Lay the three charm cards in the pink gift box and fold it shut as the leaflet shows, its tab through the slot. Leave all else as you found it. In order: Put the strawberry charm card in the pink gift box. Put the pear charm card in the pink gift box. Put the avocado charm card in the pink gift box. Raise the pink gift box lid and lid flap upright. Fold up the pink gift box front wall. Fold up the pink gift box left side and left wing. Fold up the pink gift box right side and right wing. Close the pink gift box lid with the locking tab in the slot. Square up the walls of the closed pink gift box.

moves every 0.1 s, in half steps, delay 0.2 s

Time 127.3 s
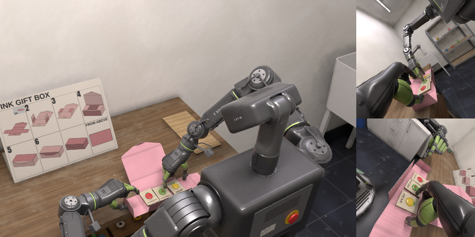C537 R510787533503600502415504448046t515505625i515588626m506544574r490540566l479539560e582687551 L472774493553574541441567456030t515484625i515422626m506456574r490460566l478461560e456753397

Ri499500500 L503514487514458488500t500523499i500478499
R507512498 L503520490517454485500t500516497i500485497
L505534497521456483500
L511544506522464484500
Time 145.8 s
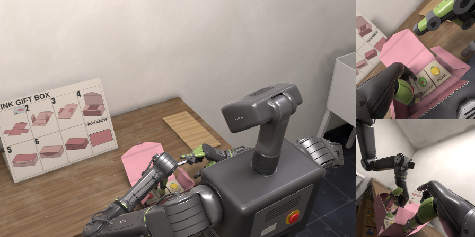C537 R524768531415551487450414492072t515488623i515606624m506544574r490540566l479539559e648746530 L495786516505599490543488411022t515479624i515428626m506457574r490460566l479461560e457754441

hold
hold
hold
R498498499
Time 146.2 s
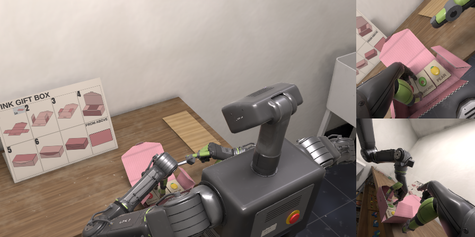C537 R530769532421561494439421496072t515488623i515606624m506544574r490540566l479539559e654740529 L495787516505599490543488411022t515479624i515427626m506457574r490460566l479461560e457754441

hold
hold
R497498500
Li499492500
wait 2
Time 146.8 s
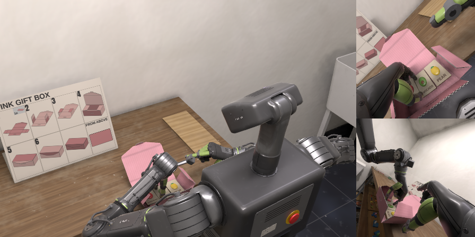C537 R529768532421561494439421496072t515488623i515606624m506544574r490540566l479539559e654740529 L495787516505599489543488411022t515479624i515427626m506457575r490460566l479461560e457754441

hold
R487508495501500508500
R472518491499498517500 Li500492501
R463518489498494522500 L498512496
R462512490498488522500
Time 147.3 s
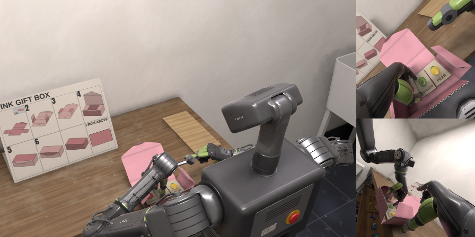C537 R527770531418557493443418495072t515488623i515606624m506544574r490540566l479539559e653743528 L495787516505599489543488411022t515479624i515427625m506457575r490460566l479461560e457754441

R463500492496482518500
R465488496497478513500
R467486494497480510500
R465490490498484509500 Li499493502
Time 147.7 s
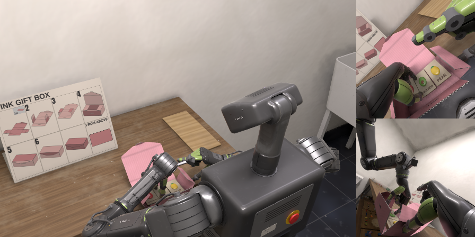C537 R519771529412545483456411492072t515487623i515606624m506544574r490540566l479539559e644752528 L495787516505599489543488411022t515479624i515427625m506457574r490460566l479461560e457754441

R465498486499490504500
R468506483
R472510483t499501500
R480510487 Li499491501
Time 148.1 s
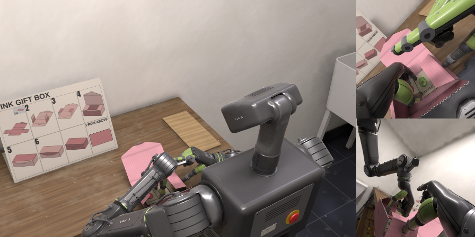C537 R511769526413540473462408488073t515487623i515606624m506544574r490540566l479539559e634754533 L495787516505599490543488411022t515479624i515428626m506457574r490460566l479461560e457754441

R488506493
Rt500502501
Rt501503501
Li500492500
